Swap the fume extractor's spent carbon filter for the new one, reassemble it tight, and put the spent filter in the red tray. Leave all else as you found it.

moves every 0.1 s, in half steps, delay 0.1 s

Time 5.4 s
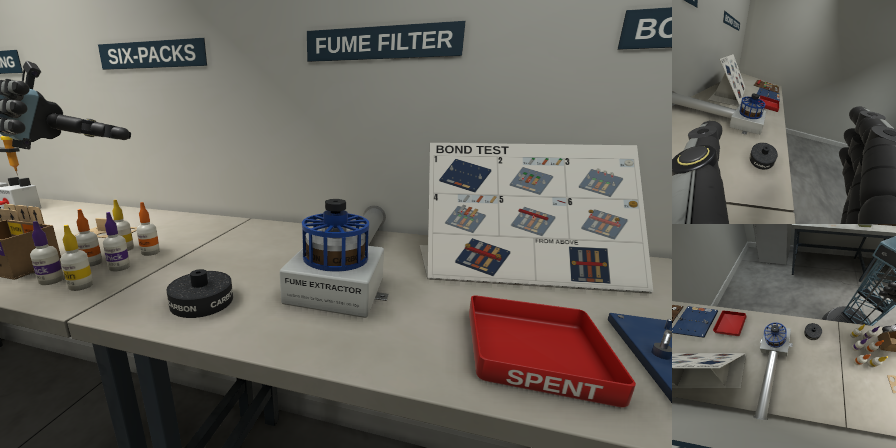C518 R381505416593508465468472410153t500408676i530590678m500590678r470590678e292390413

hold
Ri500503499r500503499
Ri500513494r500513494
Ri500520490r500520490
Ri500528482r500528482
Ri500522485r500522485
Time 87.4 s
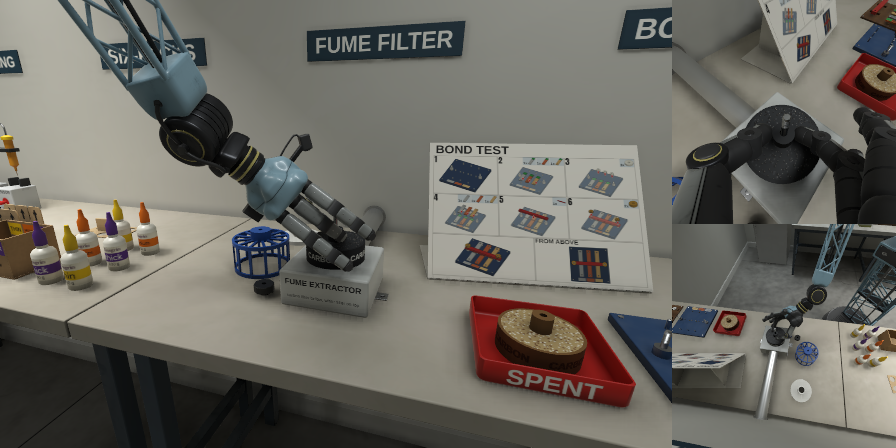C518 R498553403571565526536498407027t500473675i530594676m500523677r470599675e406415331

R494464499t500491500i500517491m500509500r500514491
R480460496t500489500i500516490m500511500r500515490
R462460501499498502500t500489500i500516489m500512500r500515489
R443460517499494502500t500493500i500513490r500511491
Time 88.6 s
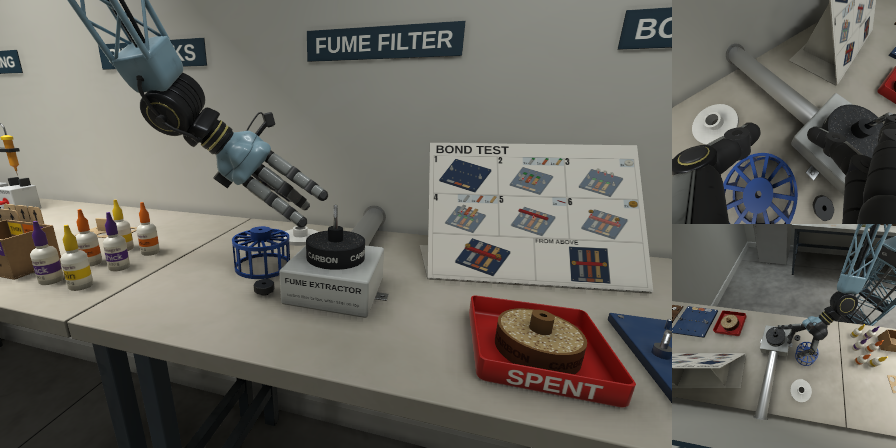C518 R477546433567567531544498410060t500457675i530622659m500541678r470624657e397406351

R473532608500496500500e497544573
R476538605500494500500
R482544603499494502500
R489556596499494502500
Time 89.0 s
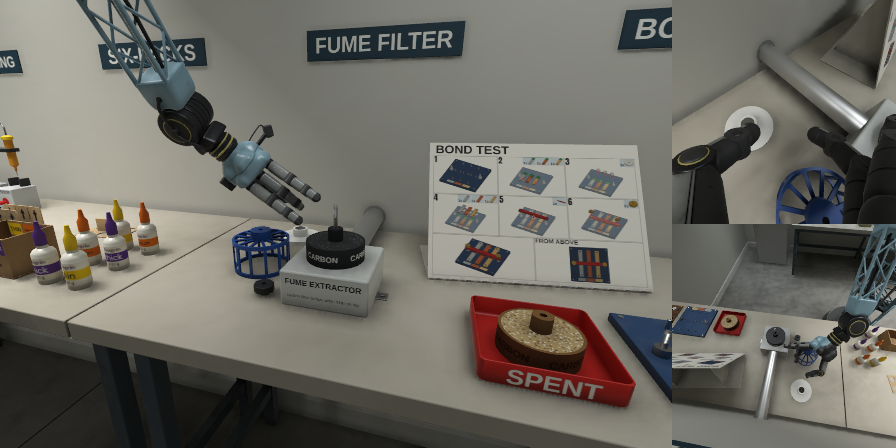C518 R472553456565568533547498412060t500457675i530622659m500541678r470625657e396415367

R498560580500494500500
R506558551
R511544524502496501500
R508522508
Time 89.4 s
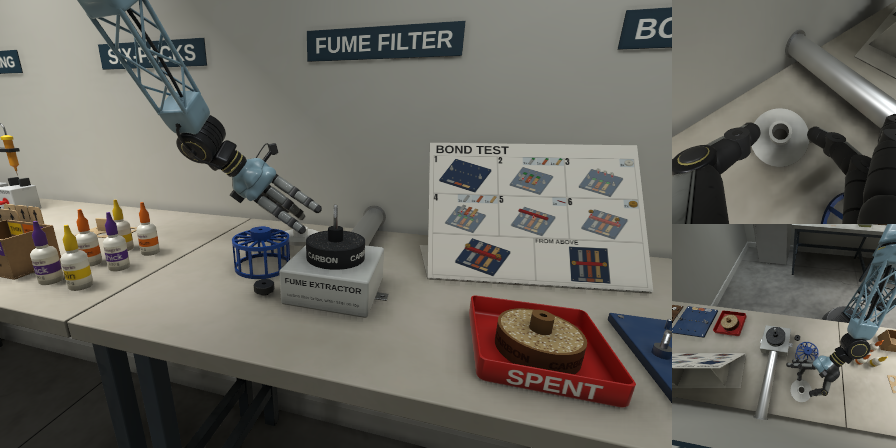C518 R471565473564569535551497414060t500457675i530622659m500541678r470625657e395429380

hold
hold
hold
R506516501t500502500i500503497m500498500
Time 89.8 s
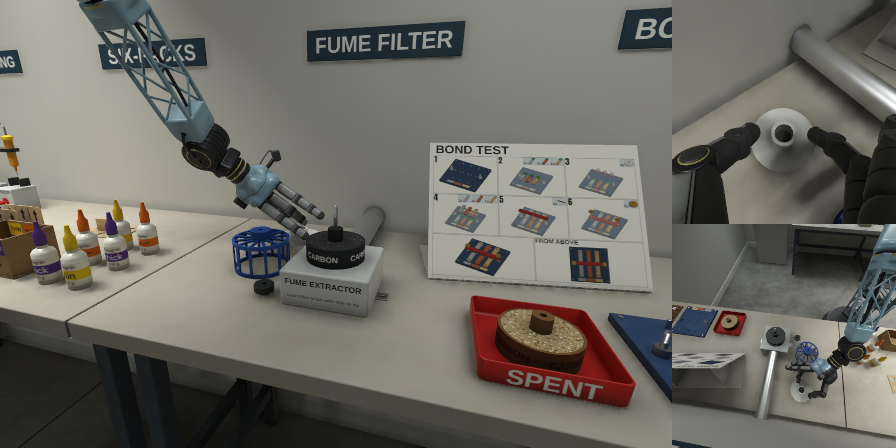C518 R472567474563569536552498414060t500457675i530622659m500541678r470625657e397432380

R510534502498500499500t500506500m500494500
R511546505t500509500m500491500
R508540506t500511500i500503497m500489500
R506524502t500504500i500503497m500498500
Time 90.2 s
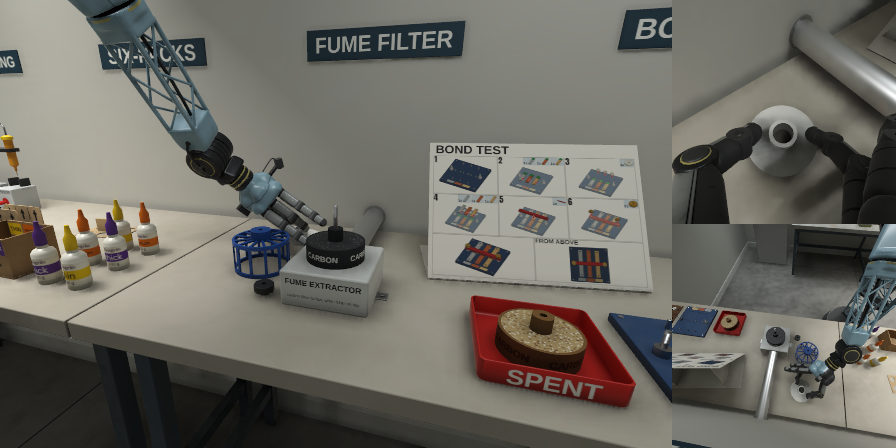C518 R473573474563569536552497414052t500461676i530622660m500536678r470625657e397438382

Rt500506499i500502498m500491498r500497502
Rt500501500i500503497m500500501r500501500
Rt500504501m500496501
Rt500501500m500498500r500502499
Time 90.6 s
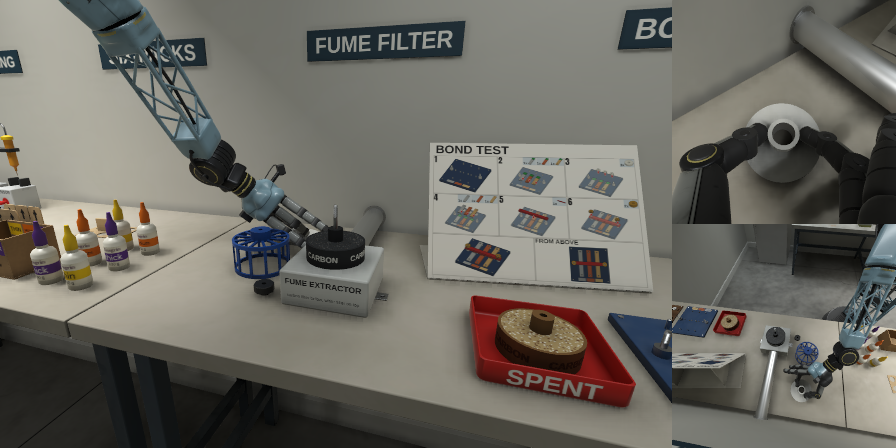C518 R474576475563569536552497414038t500468675i530620661m500529677r470623658e398441382

R501496498t500512497i500502499m500482494r500495504
R499478497t500520493i500498502m500470488r500493506
R501454494500502500500t500521492i500494505m500470488r500493506
R508426477500504500500t500520493i500492506m500472490r500492506
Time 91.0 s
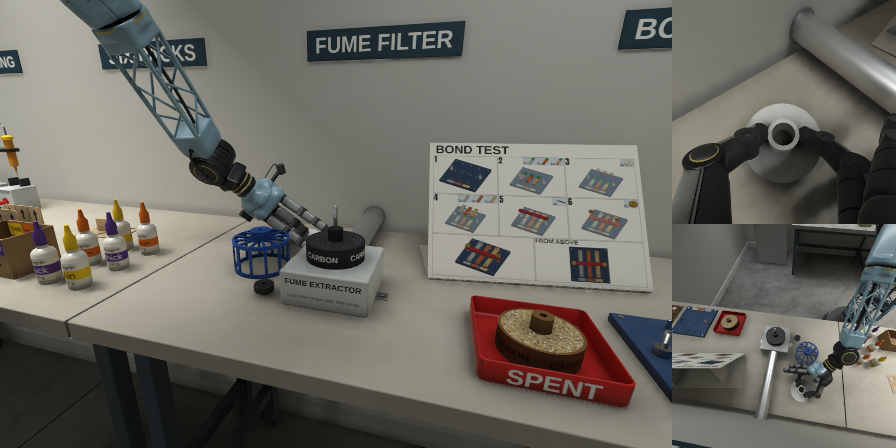C518 R474575475563569536552497414034t500470675i530621661m500526677r470621660e398439382

R514410458500504500500t500518494i500492506m500474491r500492506
R522406440500504500500t500517495i500493505m500475492r500492506
R524414430500504500500i500492505m500476492r500492505
R527422422500504500500t500516495m500477492r500492505
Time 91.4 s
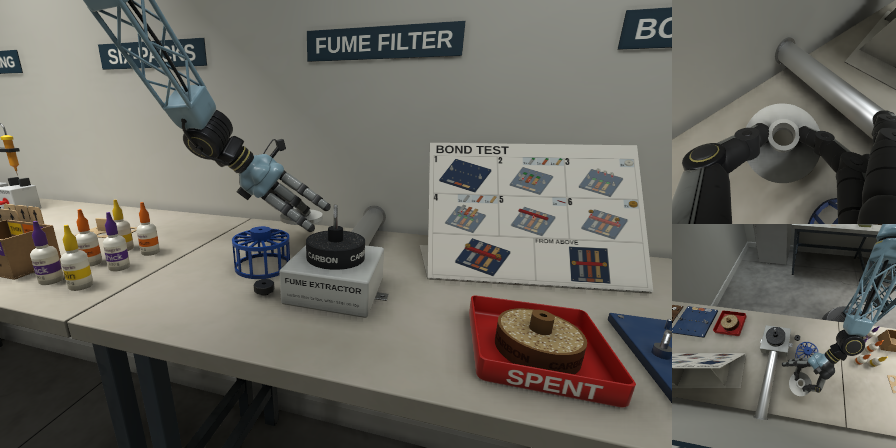C518 R477558467564568534549497413033t500470675i530612668m500526677r470612667e396424376

R529426417500504500500t500515495i500495503m500478492r500492505
R531428413500504500500t500514496i500495503m500479493r500492505
R529432412499504502500i500495503m500480493r500492504
R529432412499504502500t500513496r500495502
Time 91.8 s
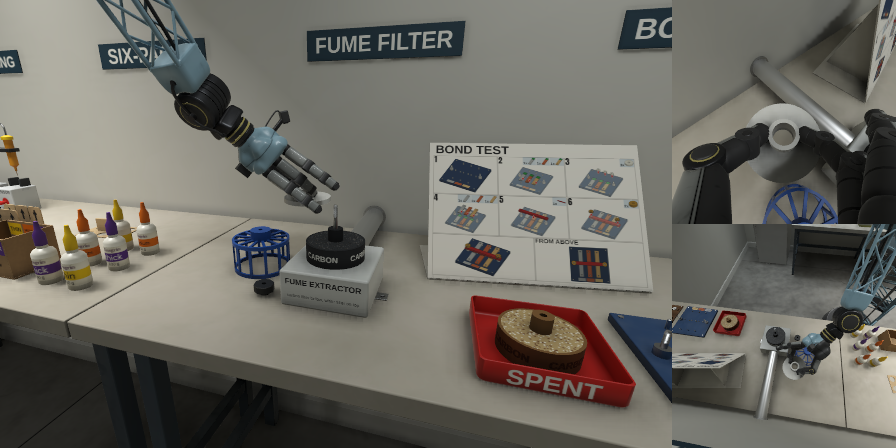C518 R482542450565568533547498412033t500471675i530605672m500527677r470603672e394409363

R529432412500506500500m500481494r500497501
R532432411r500496501
R531434413499504502500
R533436410499504502500
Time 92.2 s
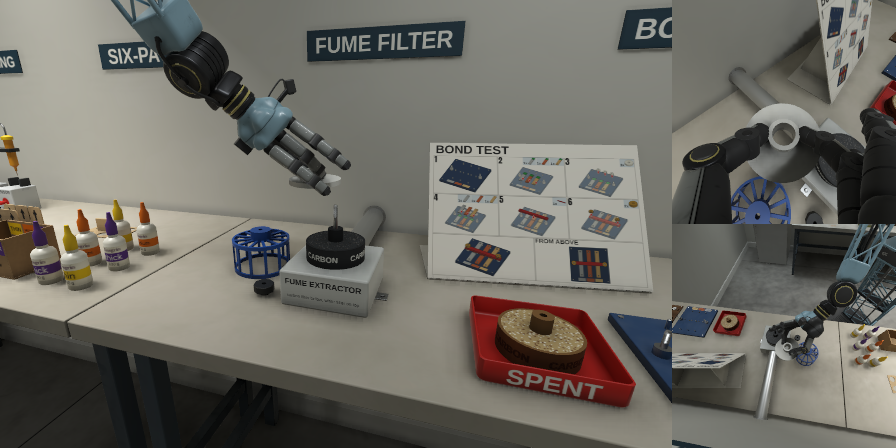C518 R488528432566568531544498410033t500470675i530601674m500527677r470597675e390397351

R531442409500506500500
R529466412500506500500
R528496421500506500500
R523540438498506499500
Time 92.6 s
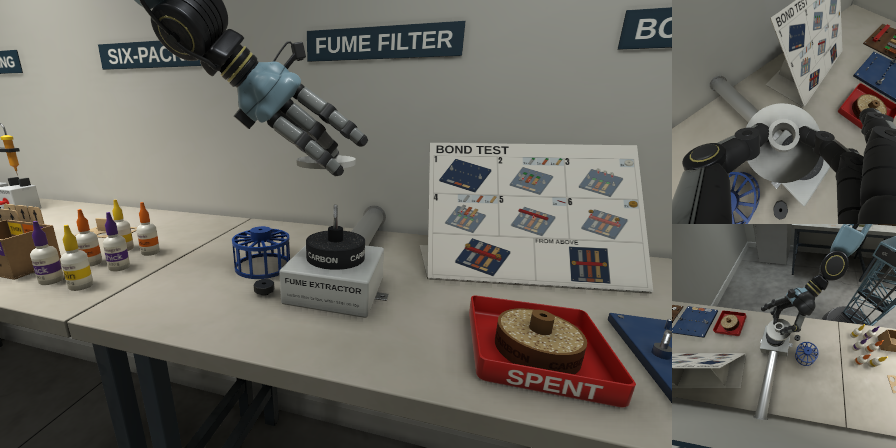C518 R494517413567568528541498409033t500470675i530601674m500527677r470594676e385388341

R516574457500506500500
R510598478500506500500
R504600491
R498582499
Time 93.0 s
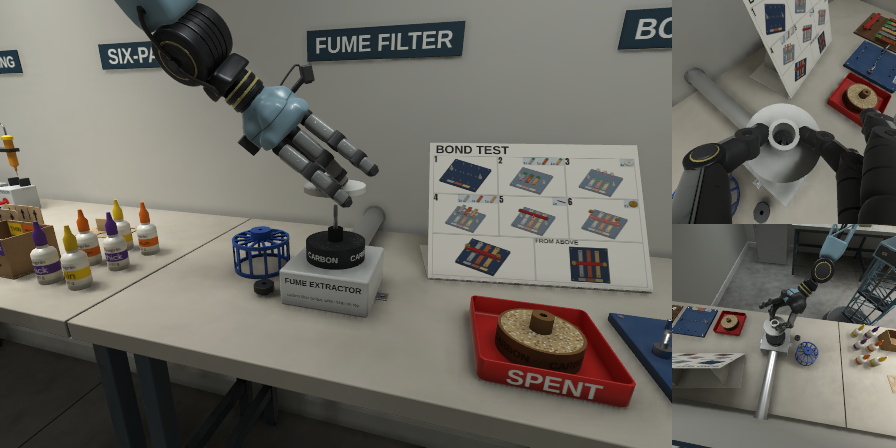C518 R498530403568569525537498407033t500470675i530601674m500527677r470594676e394396333

R499556502i500499500m500482494e532548486
R500528500e517526490
Ri500499500e506510496
Ri500497501
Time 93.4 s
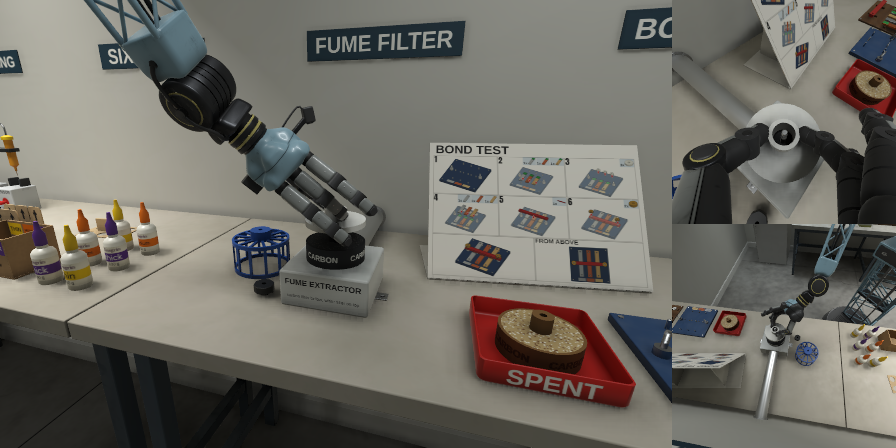C518 R498543403568569525536498407033t500470675i530600674m500527677r470594676e401407331

hold
R501500498i500496501
R501504498
R499508497
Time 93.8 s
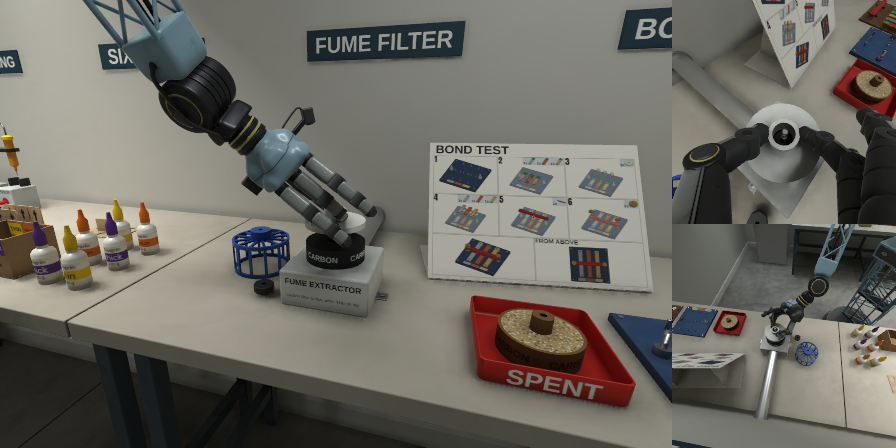C518 R498543403568569525536498407033t500470675i530597675m500527677r470594676e401407331

R498512499
R500514500
R500510500
hold
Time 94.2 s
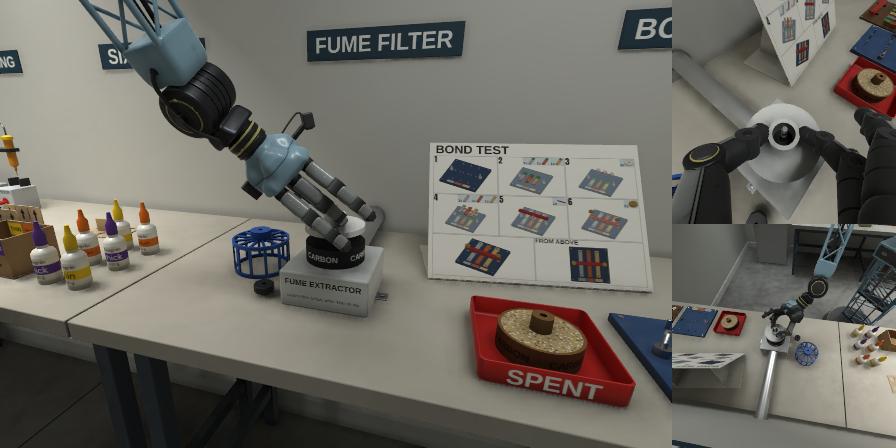C518 R498545403568569525536498407033t500470675i530595676m500527677r470594676e402408330

hold
hold
R500510500
R500520500
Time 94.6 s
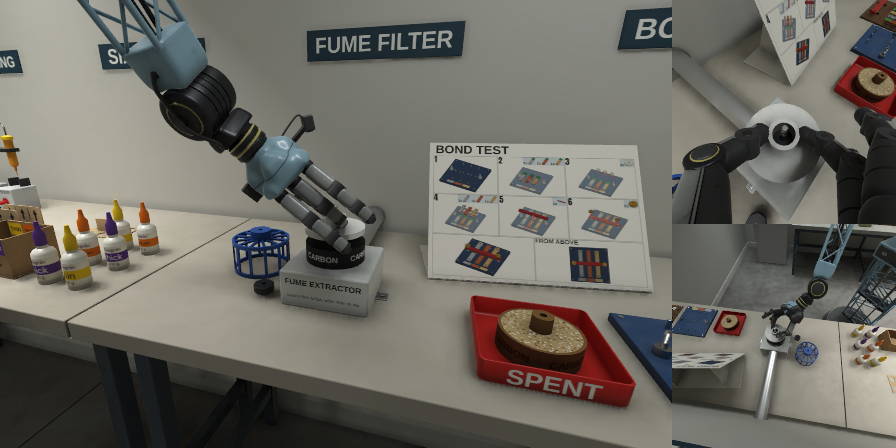C518 R498546403568568525536498407033t500470675i530595676m500527677r470594676e403409330

R500524500
R500520500
R500512500
hold
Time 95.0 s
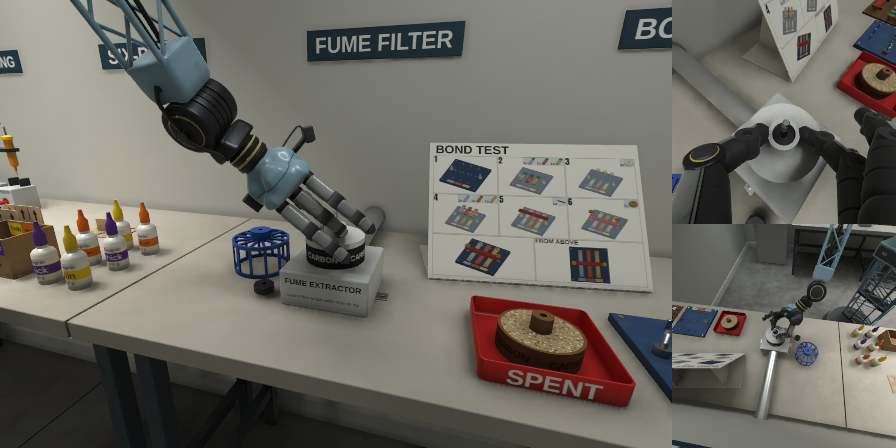C518 R498550403568569525536498407033t500470675i530595676m500527677r470594676e405412330

hold
Rt500506498m500490497
R500500500t500499500m500499500
Rm500501500
hold
Rt500499500m500501500
Ri500502499m500501500r500502499
Rt500494500i500504498m500505500r500504498
R500494500t500496500i500507497m500503500r500507497
R500478500t500492500i500512494m500506500r500512494
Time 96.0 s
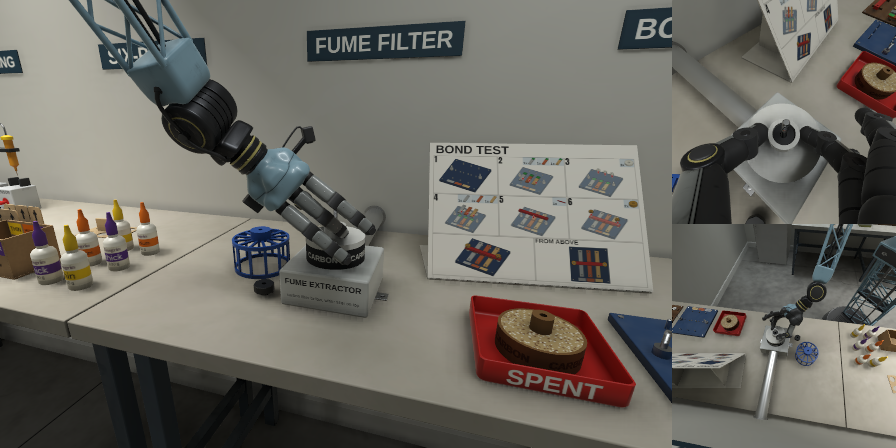C518 R498550403568568525536498407039t500468675i530596675m500530678r470596675e405413330

R494464499t500491500i500518489m500508500r500518490
R482464497500498500500t500490500i500519488m500510500r500519488
R461470499501494498500i500516489r500516489
R434476511501490498500i500510493r500510492
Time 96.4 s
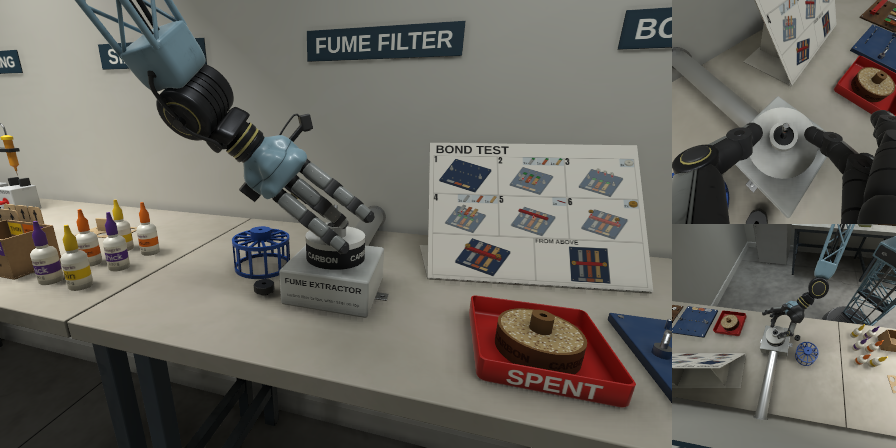C518 R496545402568568525537498407057t500459675i530614665m500538678r470613666e402408329

R413484530502488496500i500504496r500506495
R405498548502490496500i500502498
R407516558501492498500i500503497r500502498
R413528565501492498500
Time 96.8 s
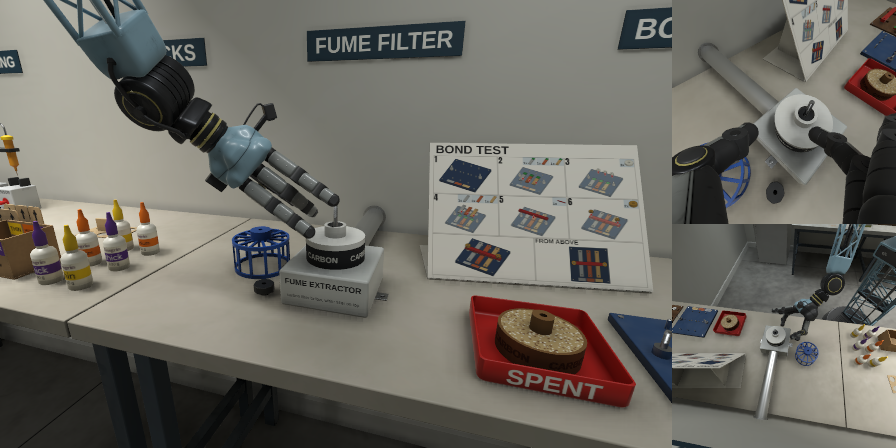C518 R480541408568566531543498410064t500455675i530621661m500542678r470624658e399403326

R417534566503492499500
R419538565503492499500i500505496e518536529
R430538557501492498500
R448536541501490498500i500503497
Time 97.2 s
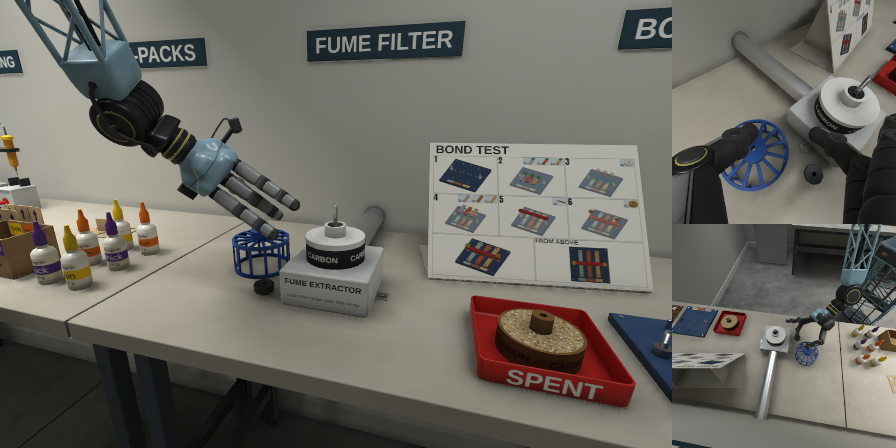C518 R463548421567565535548498412065t500455675i530622659m500542678r470624657e401407333

R470530524501492498500
R488518508503496499500
hold
hold
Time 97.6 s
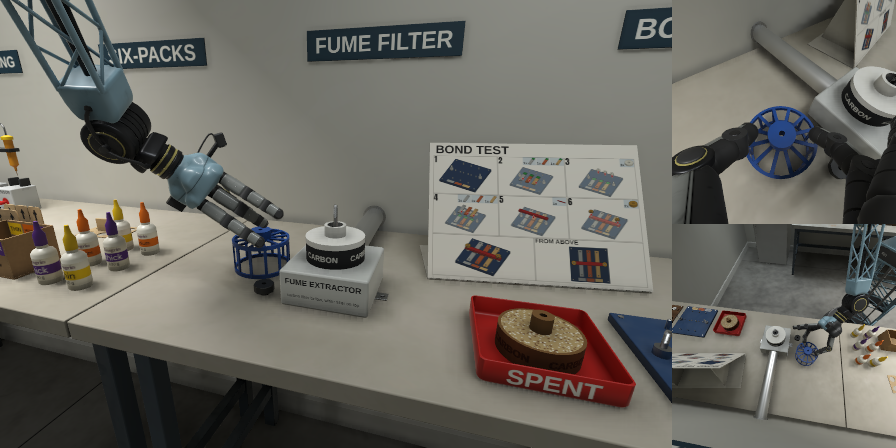C518 R455554428566564539552498415065t500455675i530625656m500542678r470624657e404414336

Ri500499501
R502506501500498500500t500502500m500497500
R507522505t500506500m500494500
R510536507500498500500t500509500m500491500
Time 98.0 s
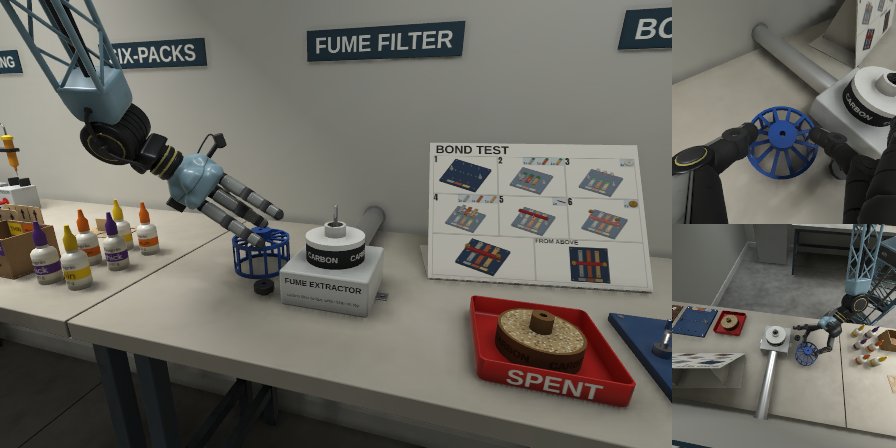C518 R455554428566564540553498415064t500455675i530625657m500542678r470624657e405414336

R512542507500498500500t500511500m500489500
R509536504500498500500t500511500m500490500
R504520502500498500500t500504500i500499501m500493499r500499501
Rt500512497i500494505m500482494r500495505
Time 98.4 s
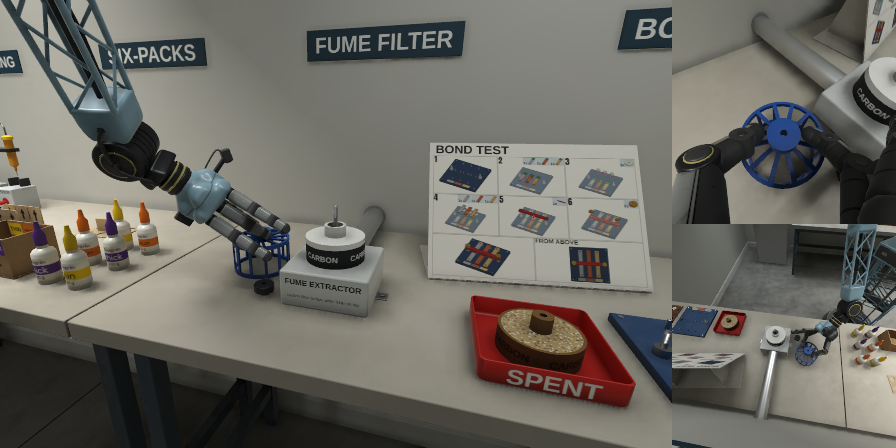C518 R457562429565564540554498416044t500465675i530624657m500531678r470624657e408422337

Rt500520494i500493506m500469489r500493506
Rt500524492i500492506m500465486r500493506
Rt500524492i500492506m500465486r500492506
R500492500i500492506m500467487r500492506
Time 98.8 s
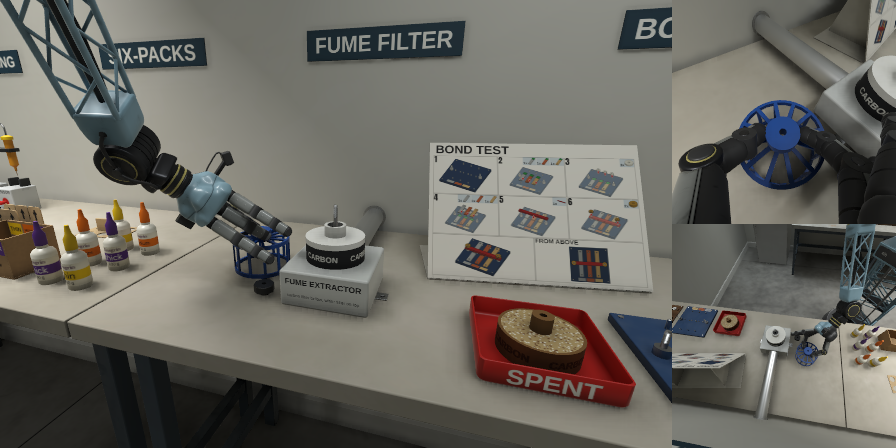C518 R457562429565564541555498416038t500467675i530618663m500528677r470618662e409422337

R500472500t500523493i500492505m500468488r500492506
R500442500500502500500t500522493i500492505m500469488r500492505
R501412498500506500500i500492505m500470489r500492505
R506394496500508500500t500520494i500492505m500470489r500493504
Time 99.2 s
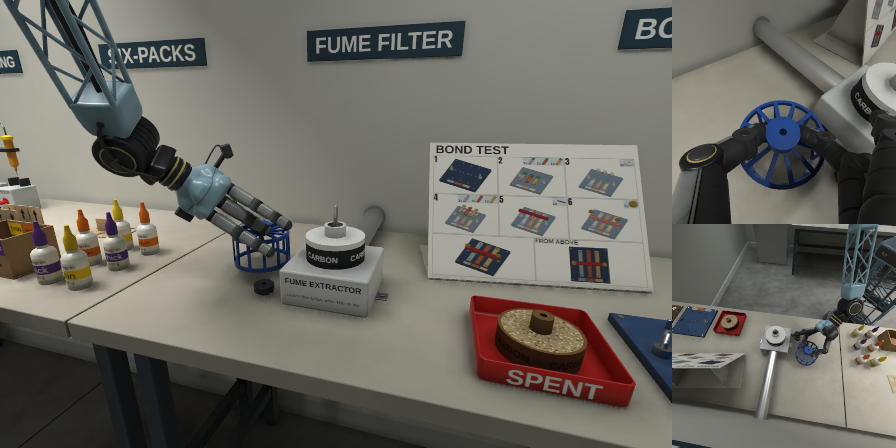C518 R457557429565564541554498416037t500467675i530608669m500528677r470610669e406417336

R517388492500508500500i500492505m500471490r500493504
R529390484500506500500
R542398473498508499500i500496502m500472490r500495502
R555408463498508499500t500519494
